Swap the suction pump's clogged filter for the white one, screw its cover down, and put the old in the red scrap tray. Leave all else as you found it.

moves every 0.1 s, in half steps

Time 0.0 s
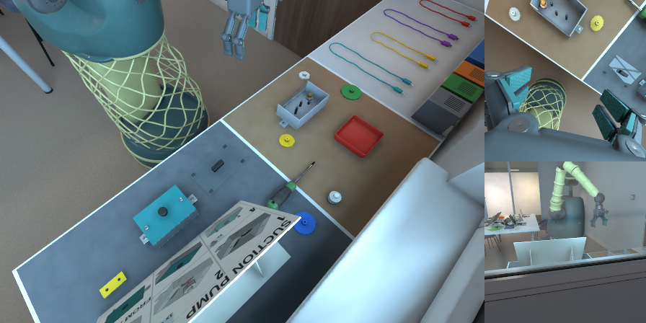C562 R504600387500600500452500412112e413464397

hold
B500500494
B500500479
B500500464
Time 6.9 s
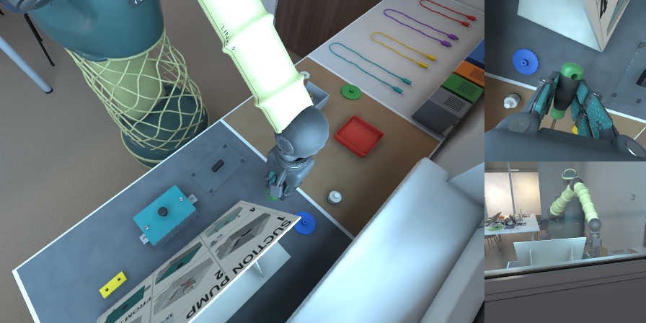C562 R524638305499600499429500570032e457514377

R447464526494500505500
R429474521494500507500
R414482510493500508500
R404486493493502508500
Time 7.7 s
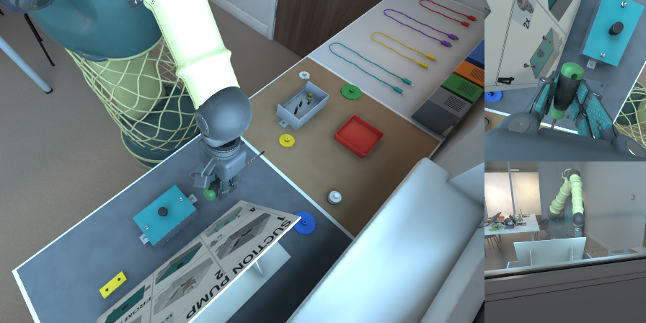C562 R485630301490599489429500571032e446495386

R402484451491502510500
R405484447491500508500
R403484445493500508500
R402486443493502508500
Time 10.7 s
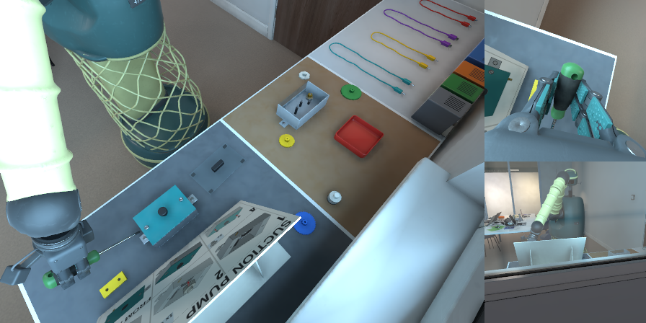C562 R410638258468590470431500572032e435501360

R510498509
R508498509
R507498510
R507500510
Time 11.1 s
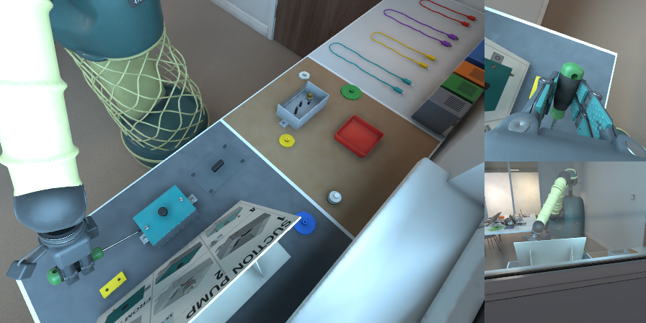C562 R412637259468589469431500572032e436501362

R500498500
R498500499
hold
hold
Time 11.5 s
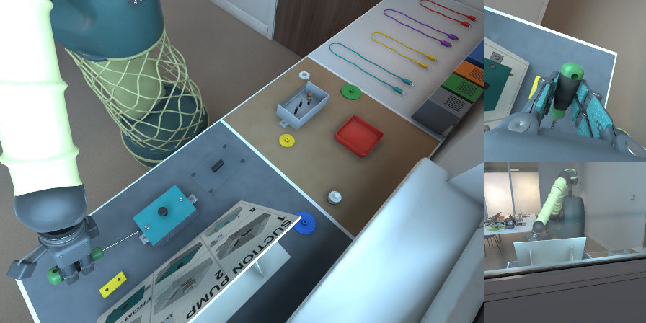C562 R411638259468590470431500572032e436501362

hold
R502498501
R500498500500500500505
R501494502503500497500
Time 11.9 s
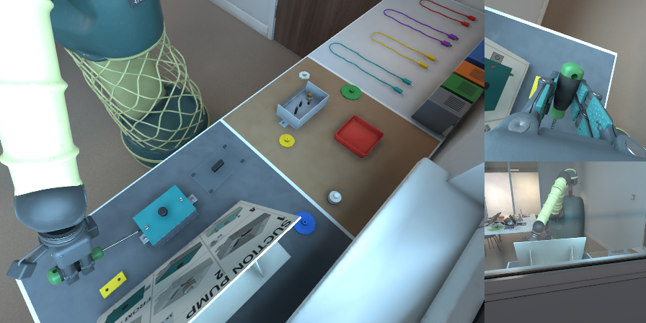C562 R411637259468590469431500572032e436501362

R503486503506500493500
R508476509509500490500
R513468514513500485500
R519464520516500482500
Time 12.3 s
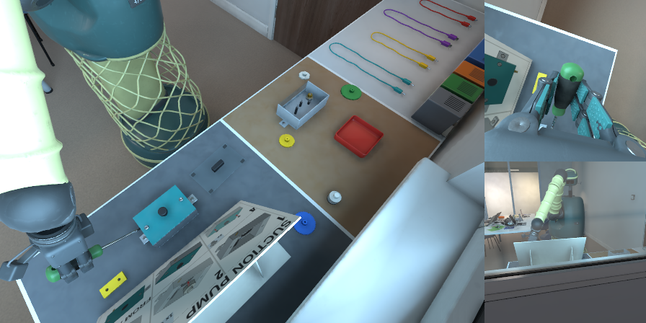C562 R413633261474593475431500572032e427494361

R522464523518500480500
R526466524520500481500
R528468527520500481500
R528468527520500481500
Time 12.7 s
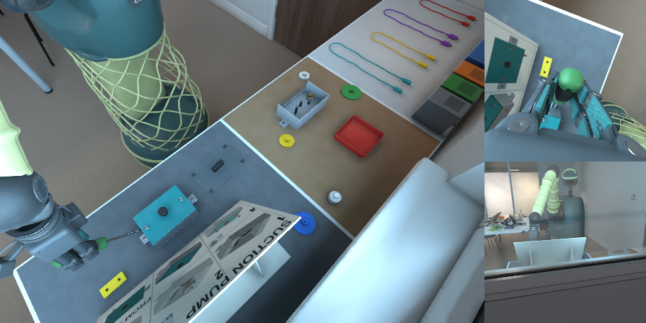C562 R418626266487598488431500572031e411485358

R529470529521500479500
R531474530519500478500
R531478530519500478500
R531480530520500481500
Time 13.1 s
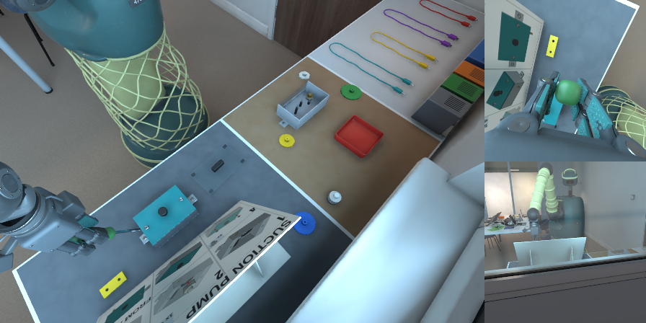C562 R425621272502600501431500572031e396481355

R529484529518500480500
R524490524515502485500
R516492515509500490500
R510492509503500497500
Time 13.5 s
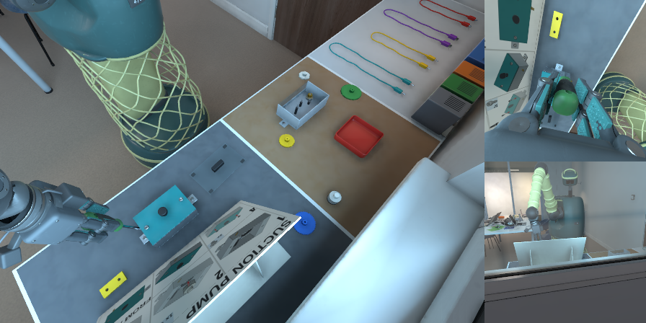C562 R430618277511599511431500572031e387480352

R505488506497500503500
R505476506491500510500
R507464506485500515500
R506450508485498515500e543474560
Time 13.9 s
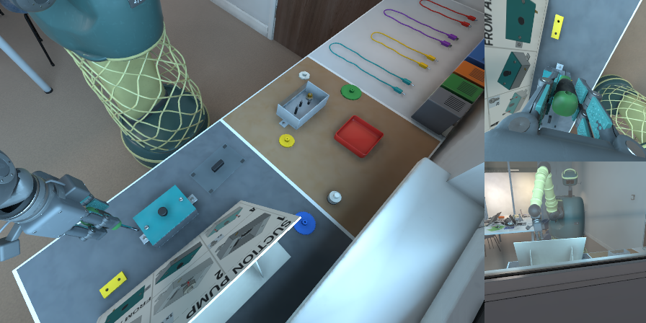C562 R431614278506600506431500572031e393477359

R506442508490498512500e529476556
R511444505494498507500e518480545
R519454506e510486532
R529470506500498500500e511494518
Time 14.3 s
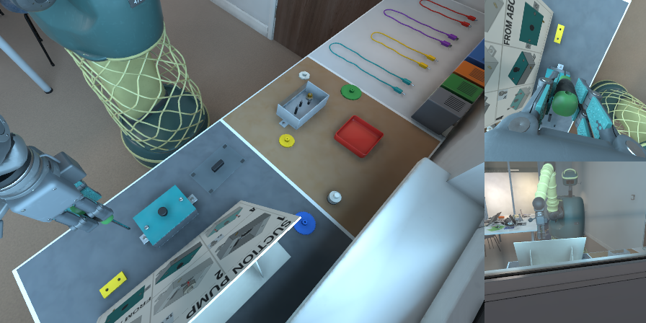C562 R434602279500600500430500571031e398473369

R538484507500496500500e518502509
R540496505e522506504
R536502504e520508502
R527502506e515506500
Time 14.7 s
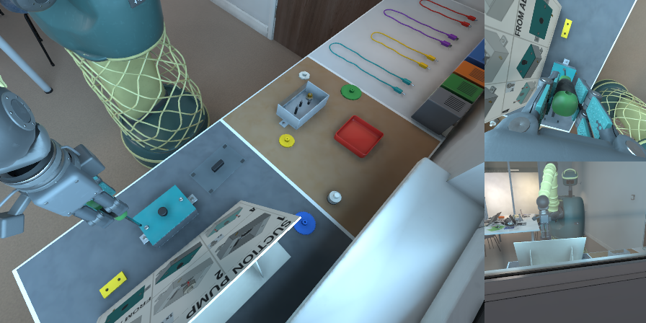C562 R442601280500600500429500570031e402474370

R518500503e508502500
Re502500499
hold
hold
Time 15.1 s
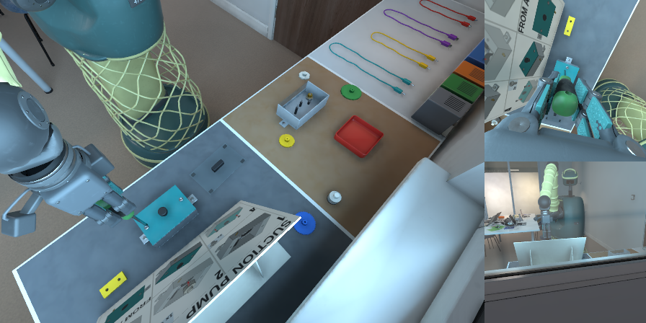C562 R444601281500600500429500570031e403474370

hold
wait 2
R498502501500500500490
R496504501
R493508502500504500500
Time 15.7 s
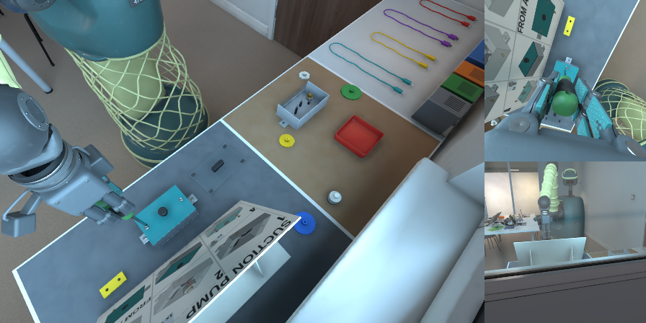C562 R443602281500600500429500570031e403474370

R491510502
R491508502499504502500
R493506502
hold
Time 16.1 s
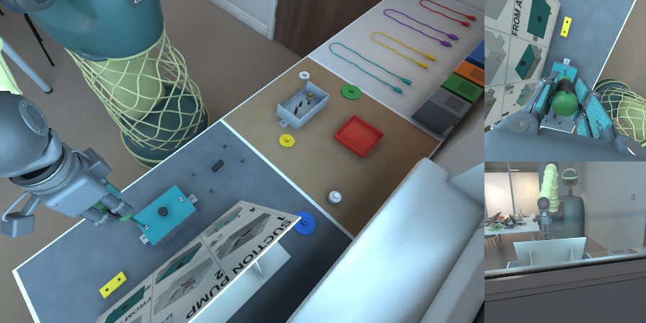C562 R442604281500600500431500572031e404474370

hold
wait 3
R500500500
R502502499
R502504499
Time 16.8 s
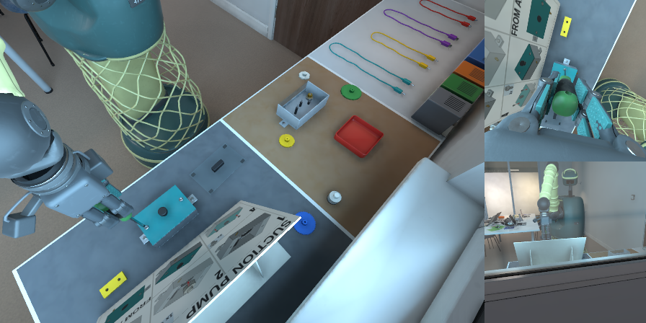C562 R442604281500600500431500572031e404475370

R502506501
R499508502
R499508502
R499508502
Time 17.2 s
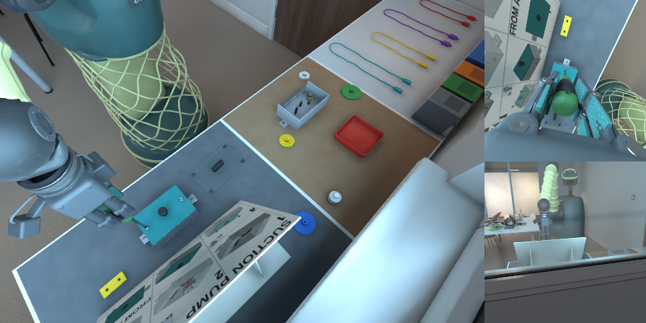C562 R442606281500600500431500572031e404475369

R500508500
R500508500
R500498500
hold
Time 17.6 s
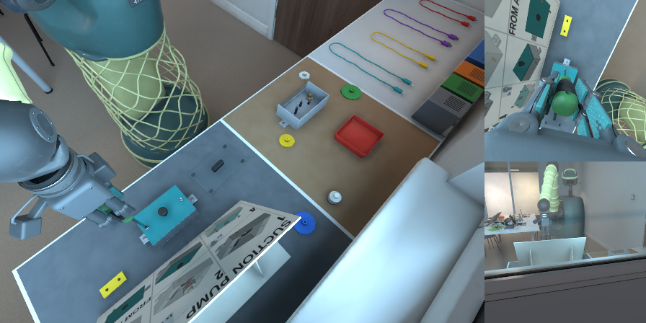C562 R442606281500600500431500572031e405475368

hold
hold
hold
hold
R499504502
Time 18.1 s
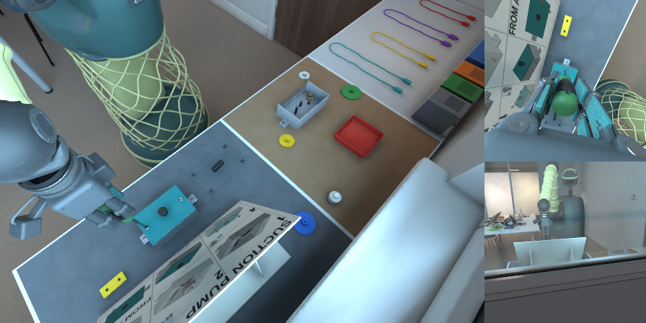C562 R442606281500600500431500572031e405475368

R501506502500496500500
R501508502500472500500
R502508501500444500500
R500506500501422498500
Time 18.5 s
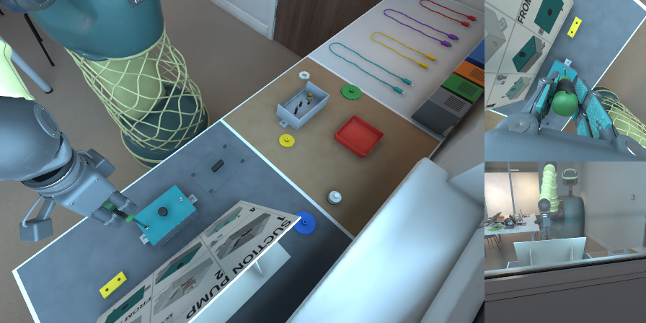C562 R442606281499600499414499550031e401475366

R500506500502406499500
R500506500502400499500
R502506501501400498500e416512446
R501506502501398498500
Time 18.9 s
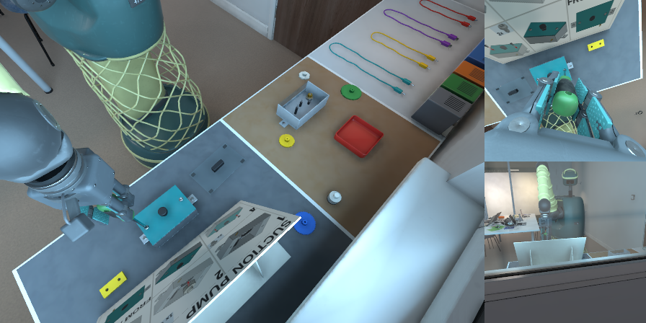C562 R442607281499600499402498479031e386476358

R499506502502398499500
R499506502502400499500
R500504500502400499500e415532442
R499504502502398499500
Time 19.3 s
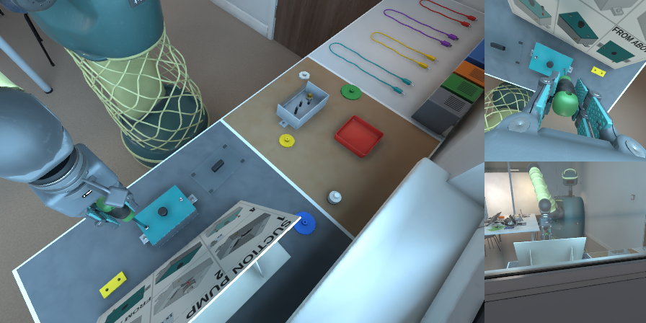C562 R443607281499600498444498417031e370480348

R498504499504398499500
R498504501502398499500
R498504501502400499500
R498504501502400499500e432554447
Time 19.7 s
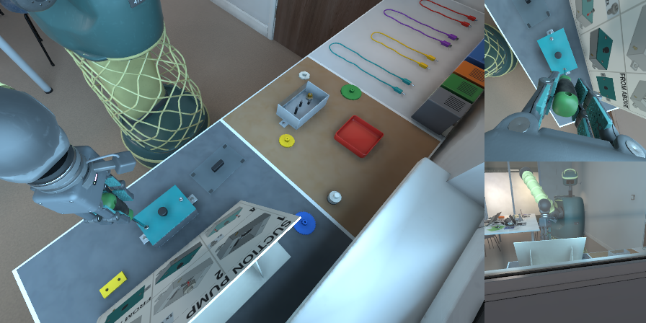C562 R442607281499600498516498401031e356488338

R500504500504398499500
R500504500504398501500
R499504502502400501500
R499502502502400501500e452558459
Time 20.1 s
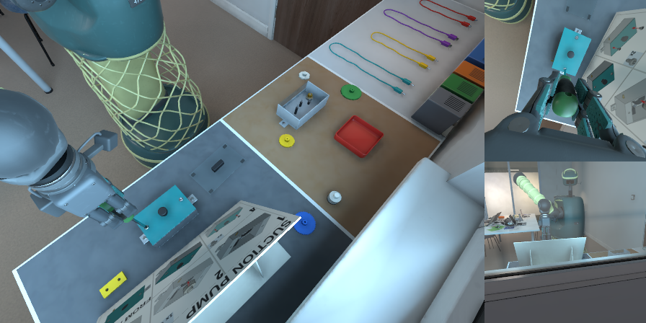C562 R442607281499600498579500439031e345498329

R499502502502398501500
R498502499504398499500
R498502501502406501500
R499502502502442501500
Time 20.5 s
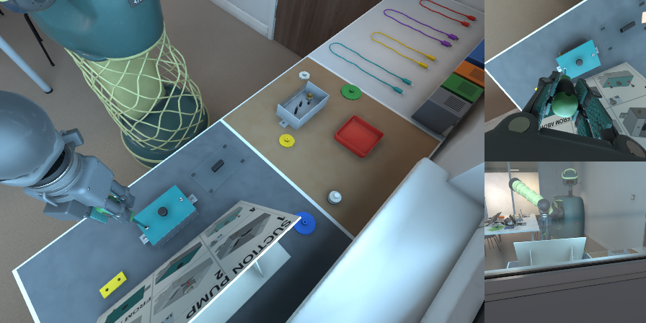C562 R442607281500600499600500505031e337508322

R499502502502478501500
hold
hold
R499496502
R499488502502506501500
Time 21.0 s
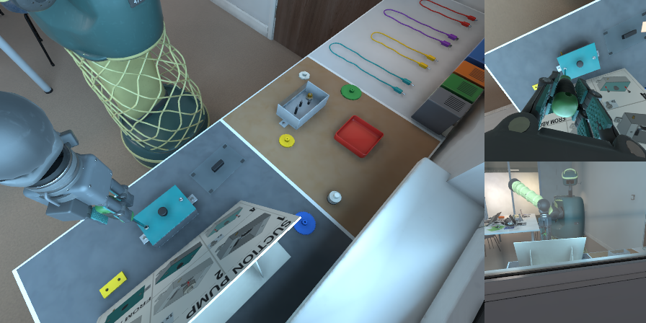C562 R442607281501600499600499509031e336510322

R499484502502528501500e504488507
R499486502500554500500e513476514
R499492502500582500500e522462523
R499496502500602500500e531452530
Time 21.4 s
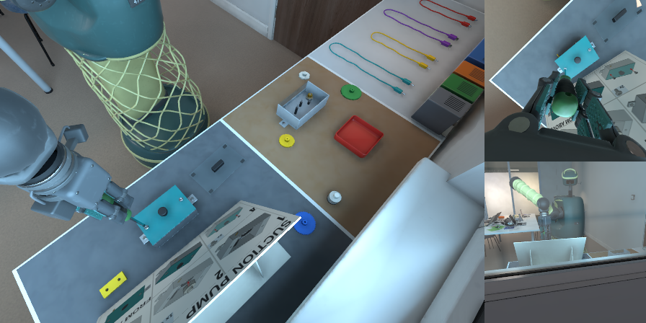C562 R442605281500600500596500471031e338505325

R499498502500610500500
R499498504500614500500
R501498504500616500500e550444544
R501498504500616500500
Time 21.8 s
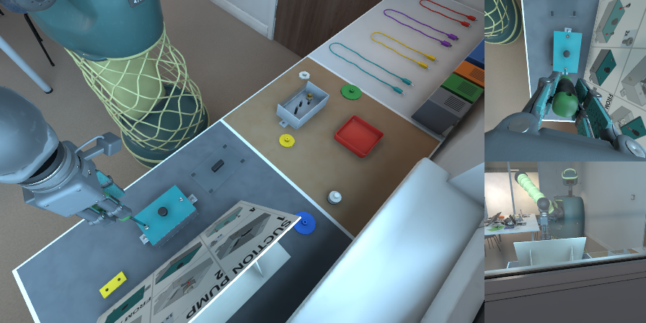C562 R442605281500600500541500409031e348493333

R499498502500616500500
R501498502500616500500
R503498505500616500500e570456552
R501498504500614500500
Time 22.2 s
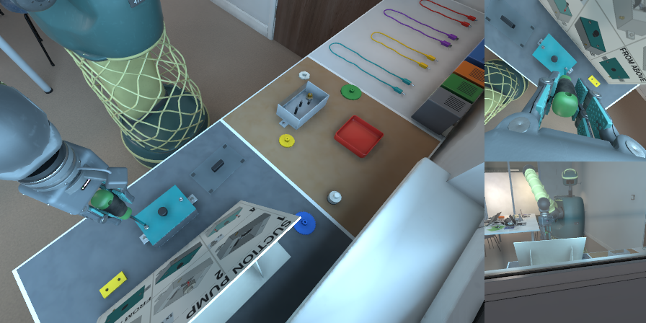C562 R442605282500600500456500410031e362482344

R501500502500614500500
R504500501500616500500
R504498501500616500500
R502498501500616500500e585484552
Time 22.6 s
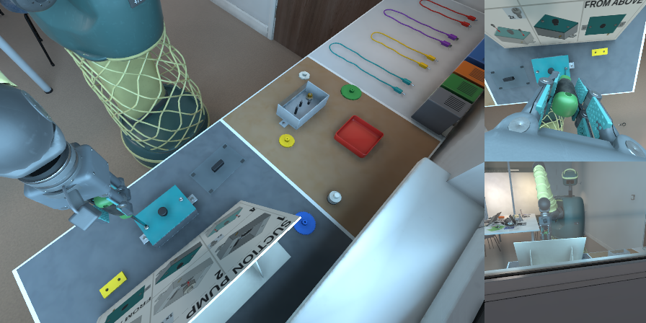C562 R442605282500600500403500477031e381475357

R502498501500614500500
R502500499500614500500
R502500501500614500500
R502500501500614500500
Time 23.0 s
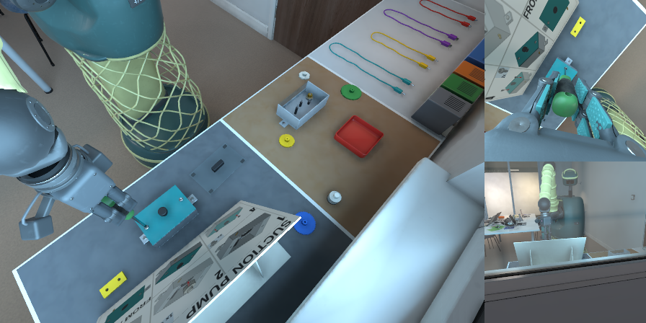C562 R443604282500600500420500559031e400474368

R501500498500612500500e585514543
R501500498499606502500
R501500498499584502500
R502500501500558500500
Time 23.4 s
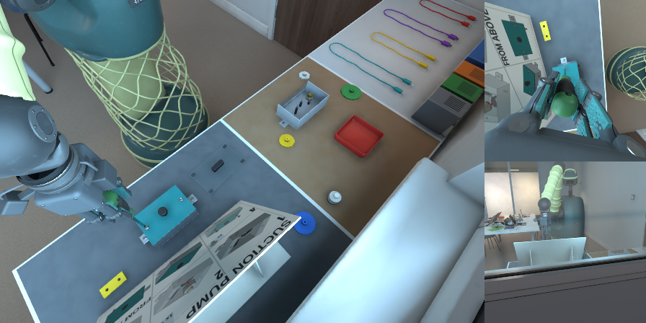C562 R443605281499600500483500599031e418478377

R500498500500532500500
hold
hold
hold
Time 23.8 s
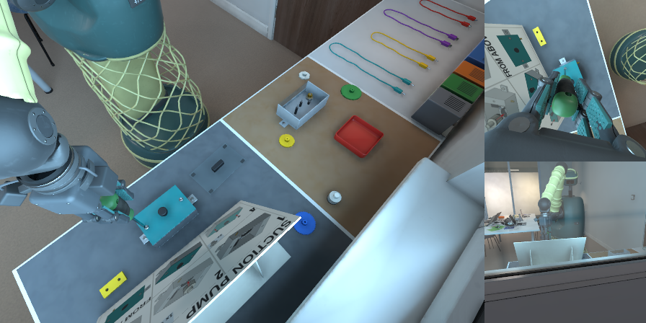C562 R443604281499600500497500600031e421479378

hold
R499504502
R499510504
R499514502
R499514502500496500500
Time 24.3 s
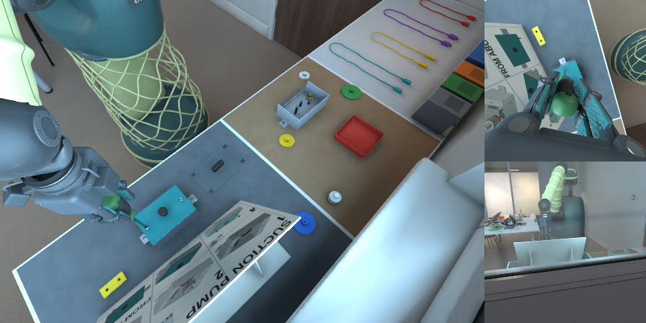C562 R443606281500600500497500600031e421479377

R499510502500474500500
R498510501500444500500
R498510499502418501500
R496510499502400499500e415484448
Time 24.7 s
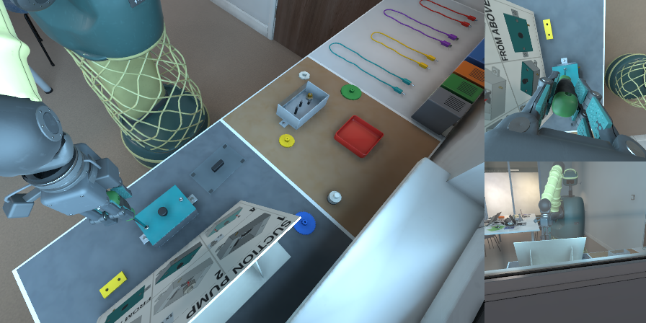C562 R443606282499600499461501592031e413477374

R498510499502392499500e405488441
R498510499502390501500e408494444
R498508499502388501500
R498508499502388501500
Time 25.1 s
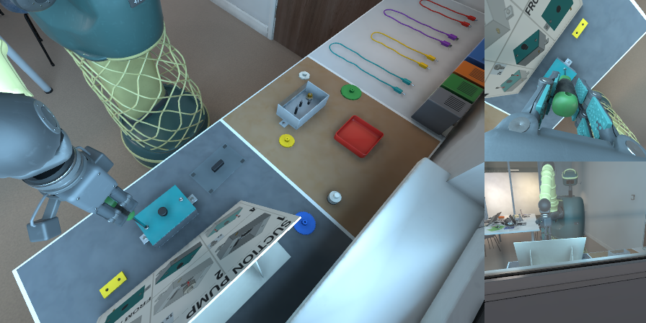C562 R442606282499600500406499534031e394475363

R498508499501390498500
R499508498501390498500
R499508498502390499500
R499506498502390499500e408530436
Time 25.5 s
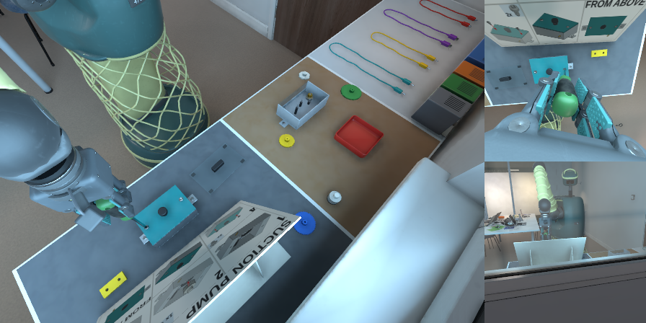C562 R442606281499600499411498455031e378477353

R499506498502390499500
R500506500502390499500
R500506500502390499500
R500506500502388499500e419552441
